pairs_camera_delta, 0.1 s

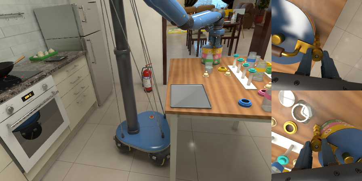R 635 -359 1243, 10 87 48, -42 -40 81, 25. L 676 -449 1398, 10 87 48, 0 -48 88, 25. Base. Camera 519, -10 -87 -48

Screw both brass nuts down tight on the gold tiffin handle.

R: position x=-2 y=+1 z=+0 rotation rx=+2.6 ry=+22.2 rz=+12.2 grip=-5 | L: position x=-1 y=+0 z=+1 rotation rx=+2.6 ry=+22.2 rz=+12.2 grip=-5 | base forward=+0 left=+0 turn_left=+0.0
